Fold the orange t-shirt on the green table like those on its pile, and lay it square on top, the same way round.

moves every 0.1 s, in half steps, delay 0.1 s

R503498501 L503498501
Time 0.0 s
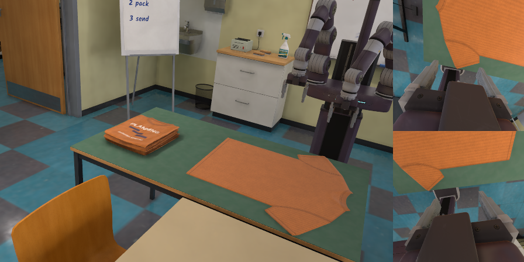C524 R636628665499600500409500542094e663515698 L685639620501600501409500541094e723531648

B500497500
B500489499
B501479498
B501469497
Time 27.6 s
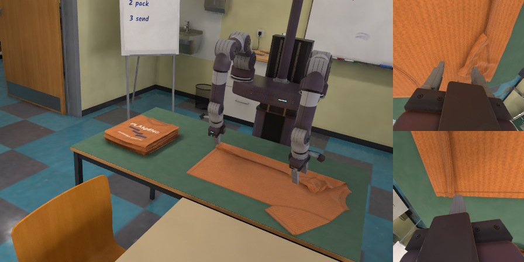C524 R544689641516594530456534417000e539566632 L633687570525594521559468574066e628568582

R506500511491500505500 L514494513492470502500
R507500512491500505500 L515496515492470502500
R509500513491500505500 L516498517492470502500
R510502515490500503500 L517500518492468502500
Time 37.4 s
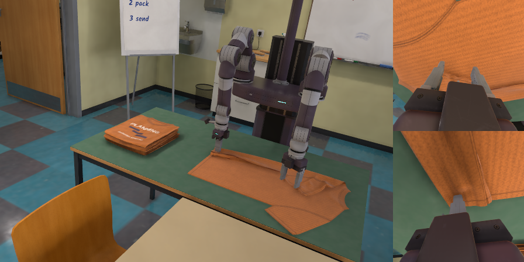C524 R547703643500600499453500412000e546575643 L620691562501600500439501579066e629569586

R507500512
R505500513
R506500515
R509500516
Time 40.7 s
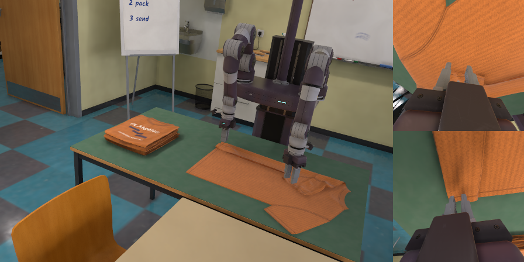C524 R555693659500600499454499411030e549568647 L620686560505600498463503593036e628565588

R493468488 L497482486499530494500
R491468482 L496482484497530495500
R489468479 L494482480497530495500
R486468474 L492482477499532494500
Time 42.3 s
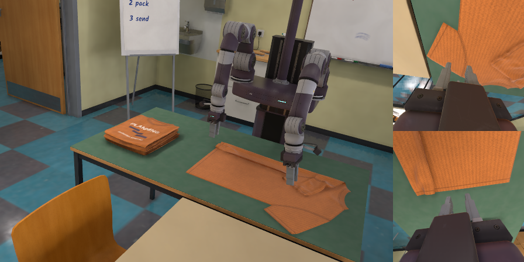C524 R535672623500600501454501411032e546549645 L612673533513598486556504582036e624566585

R459494424 L485488456497528495500
R460496426 L485490456497526495500
R460498426 L486490457498524496500
R462498430 L487492459498522496500
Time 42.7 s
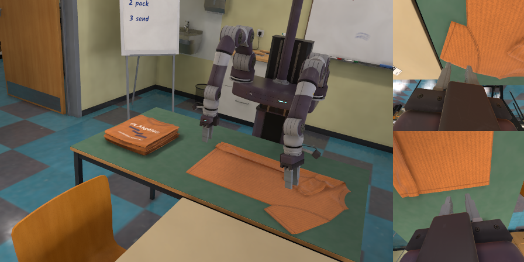C524 R526671606500600501454501411032e543554639 L608671523514598482573502569036e623572582

R464498433 L487492459498522496500
R466500437 L489492463498520496500
R471502445 L492494468499518498500
R483500468 L495496482
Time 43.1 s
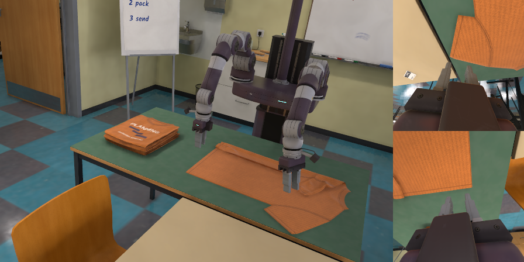C524 R518671591500600501454501411032e540562633 L605670513513597480583500556036e622579580

hold
L501496502
hold
hold
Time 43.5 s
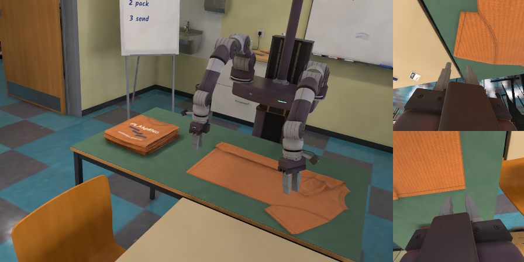C524 R516671587500600500454500411032e539565632 L604670511512597479585500552036e622582579

R501500502
R501508502 L501506502
R501522502 L500522504
L500516504
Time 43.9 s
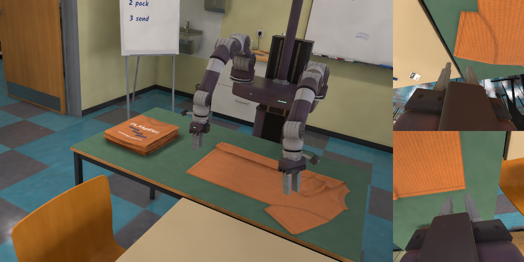C524 R516672587500600500454500411032e539566632 L604670511512597479585500552036e622583579

hold
hold
hold
hold
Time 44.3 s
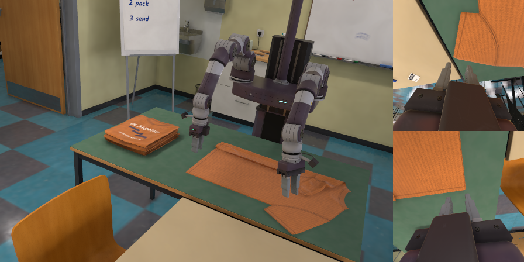C524 R516674586500600500454500411032e539567631 L604673511512597479585500552036e622584579

L501498502
hold
hold
hold
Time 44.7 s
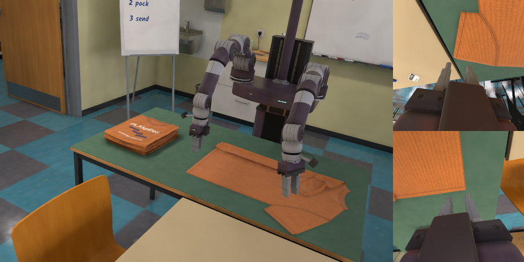C524 R516674586500600500454500411032e539568631 L604673511512597479585500552036e622585579

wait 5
R501502502 L502500504
R501512502e499518498 L502512504e500520500
R501528502e499534498 L501530502e500538500
R501542502e499546498 L501542502e499550498
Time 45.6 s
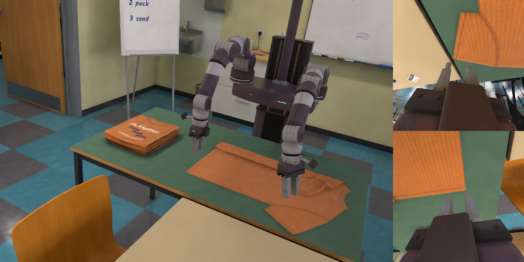C524 R516676587500600500454500411032e538569631 L604675511512597479585500552036e622586579

R501550502e498554496 L501548502e499556498
R501548502e499550498 L501546502e500554500
R501540502e499544498 L499538503e500546500
R501534502e499540498 L500534504e500542500
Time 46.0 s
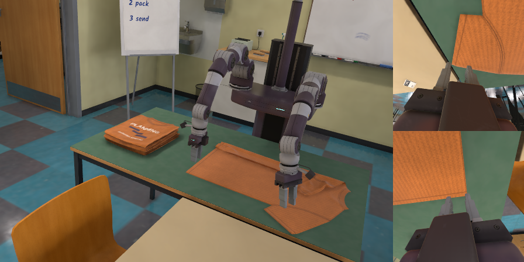C524 R516688586500600500454500411032e538581631 L604687510512597479585500552036e622599579

R499532503e500540500 L502534504e500542500
R499526503e501534502 L501526502e500536500
R501514502e501522502 L501512502e500522500
hold
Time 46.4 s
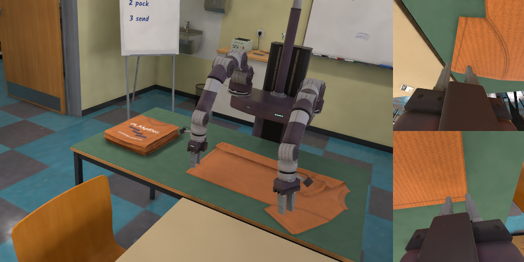C524 R516694586500600500454500411032e538588631 L604693511512597479585500552036e622605579

hold
hold
hold
R499504503 L502506504
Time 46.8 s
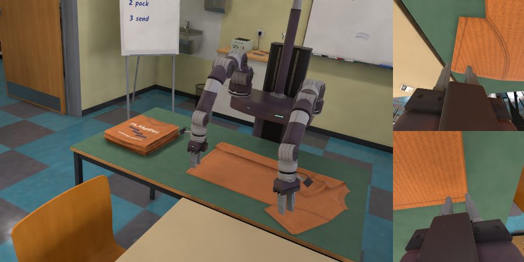C524 R516694586500600500454500411032e539588631 L604693511512597479585500552036e622605579

R497512504 L503512505
R495518503 L506518506
R493522504 L506522506
R493522504 L505526504
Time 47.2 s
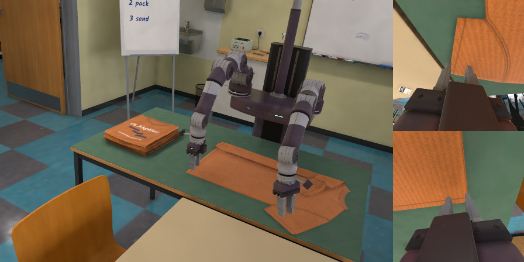C524 R515698587500600500454500411032e537591631 L605697511512597479585500552036e623607579

R495522503 L505524504499502498500
R496518502 L505518504
R497514504 L503514505
R497508504 L502506504
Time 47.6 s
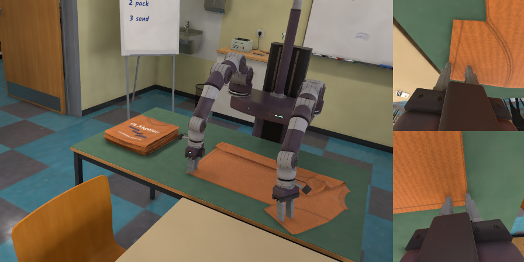C524 R513702587500600500454500411032e536595630 L605702512513597479586500551036e623611579

L502502504
R501498502
hold
hold
hold
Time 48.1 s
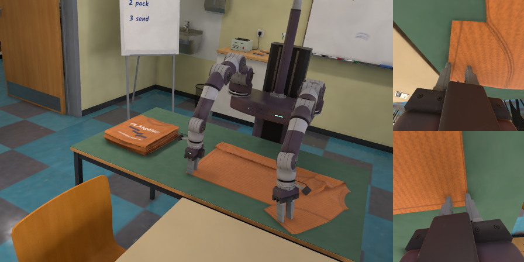C524 R513703587500600500454500411032e536595630 L606702512513597479586500551036e623611579

R501500502
R501502502 L501500502
R501504502 L503504501
R501504502 L503504501
R501506502 L501504502
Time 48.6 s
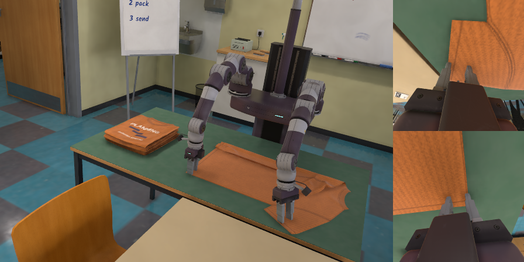C524 R513703587500600500454500411032e536595630 L606703512513597479586500551036e623612579

L501504502
L501504502
R501504502 L503506501
hold
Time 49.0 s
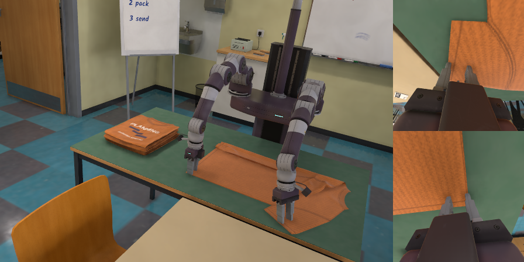C524 R513703587500600500454500411032e536596630 L606703511513597479586500551036e623614579

hold
hold
R501506502 L501504502
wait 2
R502504504500502500493 L504504503500500500492
R503504505 L505504504
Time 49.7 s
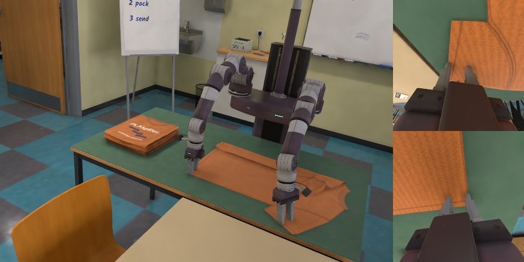C524 R513703587500600500454500411029e536596630 L606703511513597479586500551036e623614579

R504504507498500501495 L507504505500500500490
R505504509 L508504507
R505504509499500498494 L509504509
R506504511 L509504509
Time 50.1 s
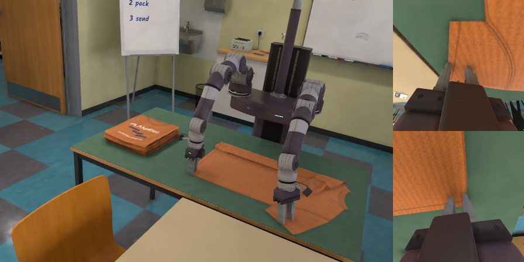C524 R514703588500600500453500411014e536595630 L607703512512597479586500551030e623611579

R505506509500500500495 L508506507500500500490
R505504509 L508504507500500500490
R505504509502500499497 L508506507502500499490
R505506509 L508506507502500499492
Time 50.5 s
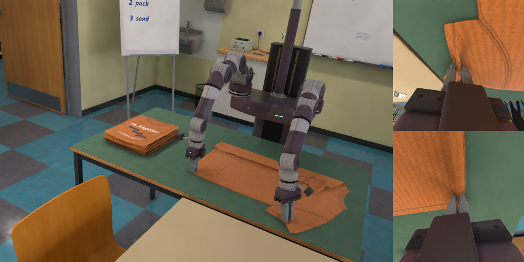C524 R515703589500600500453500411004e537594631 L608703513512597479586501551011e624610579

R504506507 L508504507499498498495
L507506505
L505506504
R501504506 L505504504502500499500
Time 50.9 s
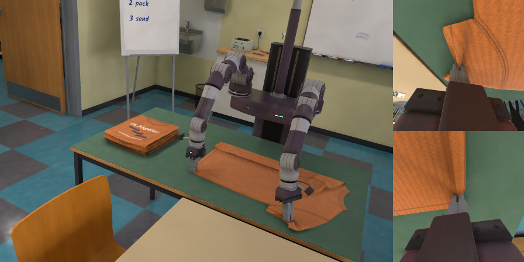C524 R515703590500600500453500411004e537594631 L609703513513597478586501552004e624609579

hold
R503506505
L502506504
hold
R502504504
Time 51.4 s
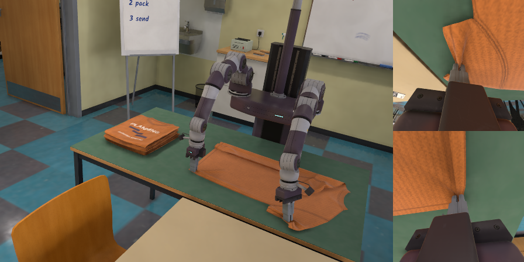C524 R515703590500600500453500411004e537594631 L609703513513597479586500552004e624609579

hold
R502506504
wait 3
R502504504
hold
L503504505
R502506504
L502506504
hold
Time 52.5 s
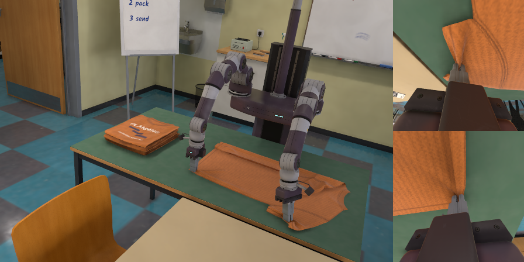C524 R515703590500600500453500411004e537594631 L609703513513597479586500552004e624609579

R502504504
hold
hold
R502506504
hold
hold
R502504504
hold
R502506504
hold
hold
hold
R502504504
hold
hold
R502506504
hold
L502504504
R502504504
L504506503
hold
R502506504
L502504504500500500500
L502506504
hold
R502504504
hold
R502506504
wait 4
R502504504
hold
R502506504
hold
L502504504
hold
hold
hold
R502504504500500500500
R503502505498500501500 L504496507500498500500
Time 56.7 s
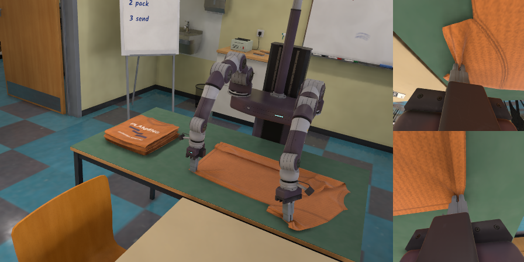C524 R515703590500600500453500411004e537594631 L609703513513597478586500551004e624609579

R503498505496500502500 L505488509499496503500
R504494507496500502500 L506476511497494504500
R503490510495500503500 L507468512496492505500
R503484510493500504500 L509460516496490505500
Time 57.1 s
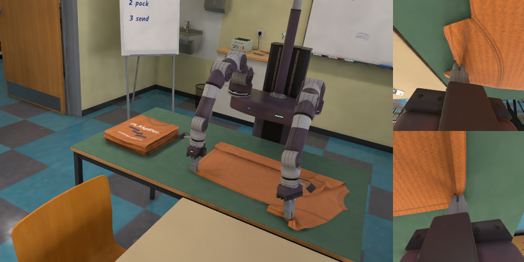C524 R515702591498600497454496412004e537591632 L610699515511597477583504555004e625601580

R505482509493500504500 L510456519496488505500
R506480511493500504500 L512454523494488506500
R507480512491500505500 L512452527495486507500
R507480517491500505500 L515450533495486507500
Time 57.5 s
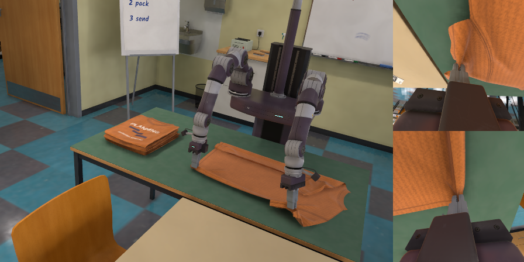C524 R516698593495599491454489412004e539585635 L612690519509596474578510562004e627587583

R508478519491500505500 L517450536495486507500
R509478518490500503500 L519452540493484508500
R510480519490500503500 L521452543493484508500
R510482522489500506500 L523456547495484507500
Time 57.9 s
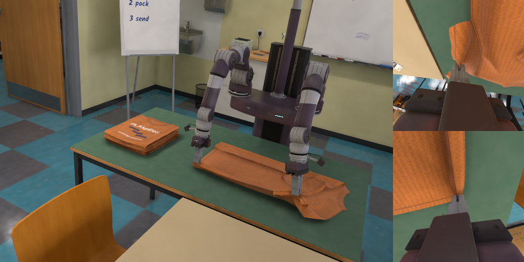C524 R518694597492598484454482413004e541578639 L617679528506595469569519570004e631573590

R510484522489500506500 L526460548495484507500
R512486523491500505500 L526466549493484508500
R511488524491500505500 L525472550493484508500
R511490521491500505500e516494530 L524478549495486507500e510482522
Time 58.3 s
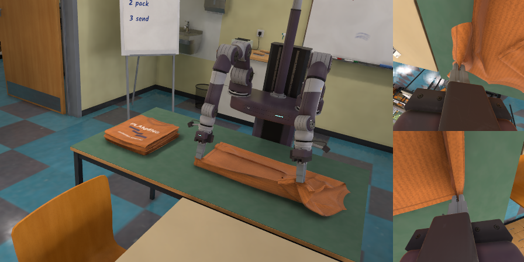C524 R520691601488597477455474415004e542574642 L621672537504594465560526576004e634565597

R511492521491500505500 L523482547497486506500
R510494519491500505500 L522486545495488507500
R508496519493500504500 L520492541495488507500
R508498519494500501500 L519496535496490505500
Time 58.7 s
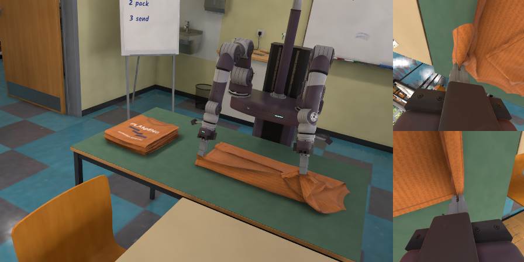C524 R523690605484594471456467417004e546573648 L626669547502592461551532580004e638559606

R506498515494500501500 L516496530497492504500
R504498512495500503500 L511498526499492503500
R505500509496500502500 L509500520499494503500
R504500507e500502500 L507500512e508508519
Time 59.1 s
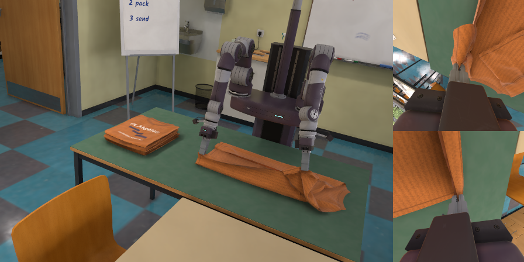C524 R524690607482593467457462418004e547572651 L629668552502591459545535582004e641559614

Re530534561 Le503506510
Re532534560
Re532534560
hold
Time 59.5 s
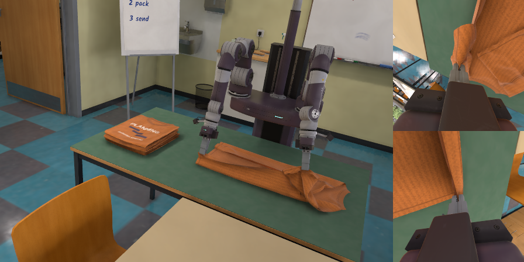C524 R524690608482593467457462418004e547572651 L630669553502591459544536582004e643560616

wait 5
R500498500
R502498499 L502498499 B499499500
R504498495 L503498496 B499498500
R504498495 L504498495 B498496500
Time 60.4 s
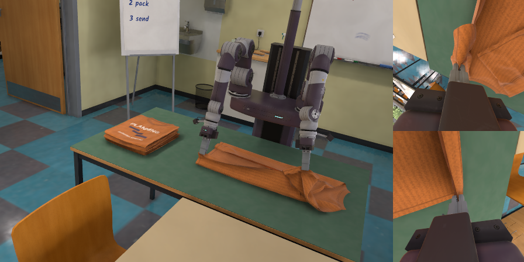C524 R524690608482593467457462418004e547572651 L630669553502591459544536582004e642560616

R505498493 L507498492 B497495500
R508498489 L509496491 B496494500
R509498486 L509496488 B496493500
R510498485 L510498485 B495492500
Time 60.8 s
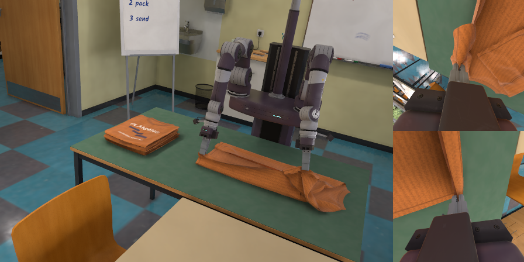C524 R524690608482593467457462418004e547573652 L630669553502591459544536582004e642560616

R512498484 L511498483 B494491500
R513498482 L511498483 B494490500
R512498480 L513498482 B494489500
R513498477 L515498478 B493488500
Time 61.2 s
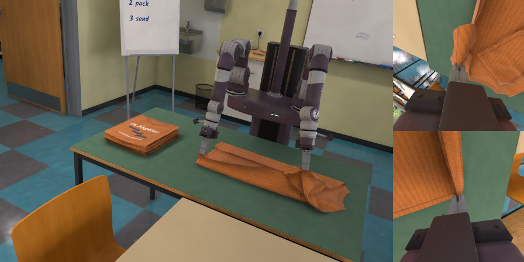C524 R524690608482593467457462418004e545572653 L630669553502591460544536582004e639560616

R515498476 L515496476 B492488500
R517498477 L516496475 B492487500
R516498475 L518498474 B492487501
R515498474 L516498475 B492487501
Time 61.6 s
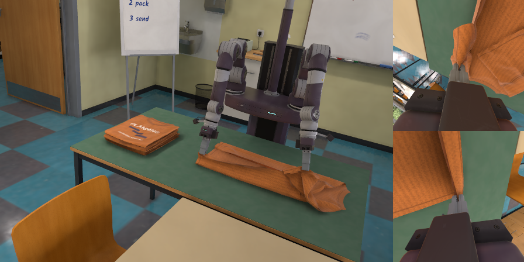C524 R524690608482593467457462418004e544572653 L630669553502591460544535582004e637560617

R517498473 L516498475 B491486500
R517498473 L517496473 B491486500
R516496475 L518494474497498499500 B492486500
R518498474 L518498474 B492486500
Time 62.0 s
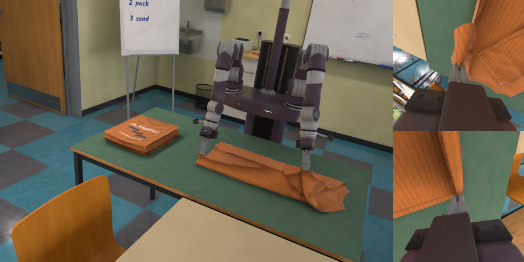C524 R524690608482593467457462418004e542572653 L630669553502591459544536583004e635560618

R517498473 L517498473 B491486500
R517498473 L518496474 B491486500
R516496475 L516496475 B492487500
R515498476 L515498476 B492488500
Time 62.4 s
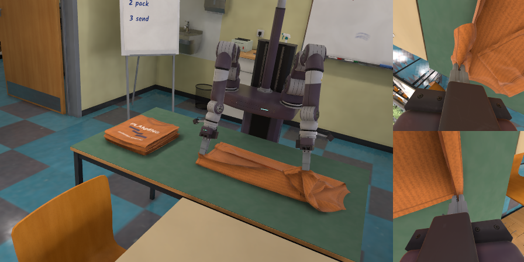C524 R525690608483593467457462418004e541572655 L630669553502591459544536582004e633561619

R513500477 L515498476 B493488500
R514498479 L514496479 B493488500
R512496480498498501500 L513496482 B494489500
R511498483 L512496484 B494491500
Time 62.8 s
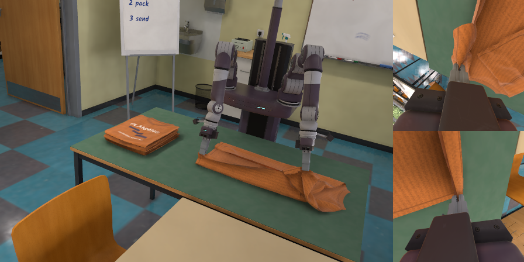C524 R524690608483593467457462418004e540573656 L630669553502591459544536583004e632562621

R509498484 L512496484 B495492500
R509498486 L510498485 B495492500
R507496487 L507496487 B496493500
R506498490 L505498493 B497495500
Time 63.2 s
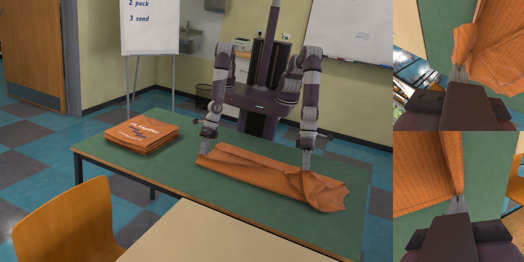C524 R524690608482593467457462418004e540574658 L630669553502591459544536583004e631563622

R503498494 L506496494 B497496500
R503498496 L504498495 B498497500
R502498499 L502496499
hold
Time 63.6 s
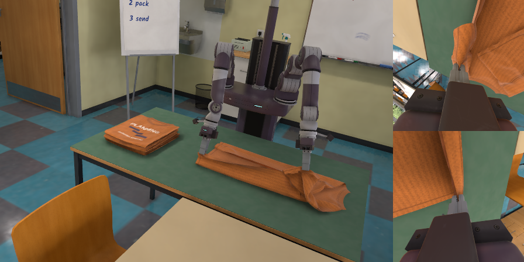C524 R524690608482592466457462418004e539575659 L630669553502591459544536582004e631564623

hold
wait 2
R500498504
hold
hold
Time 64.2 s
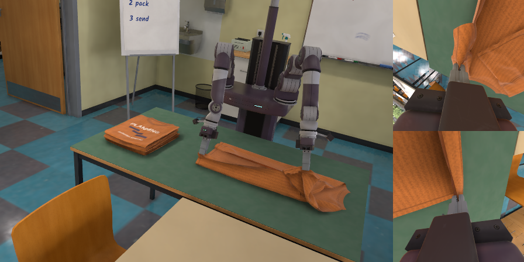C524 R524690607482592466457462418004e539575659 L630669553502591459544536582004e631564623

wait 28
R499496507498500501500 L501496511498498501500
R499494512 L503494519496496502500
R501494515496502502500 L507494526497494504500
R505498518495502503500 L512500530497494504500
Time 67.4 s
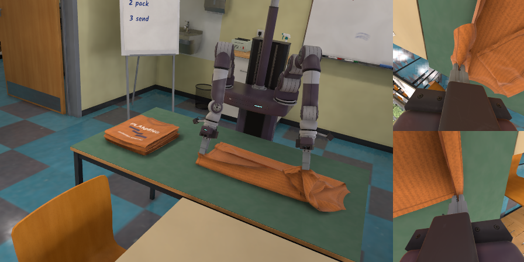C524 R524689608482592466458461418004e540574660 L631668554502591458542537583004e631562624

R507502517493500504500 L515504533496492505500
R508504519493500504500 L516508534495488507500
R507504521493500504500 L518512538495488507500
R507504521491500505500 L519518544494488506500
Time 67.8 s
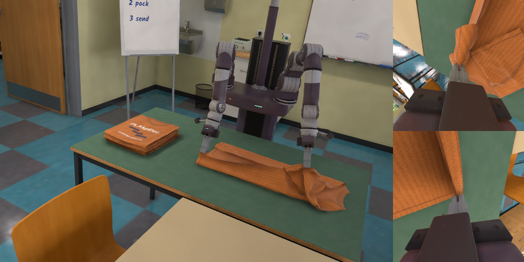C524 R526690612479590461458456421004e542574662 L635670562501589455534542584004e634562630

R507506521491500505500 L518522547494486506500
R509508520491500505500 L519528549495486507500
R509512520491500505500 L520534546495486507500
R508514519489500506500 L520538541495484507500
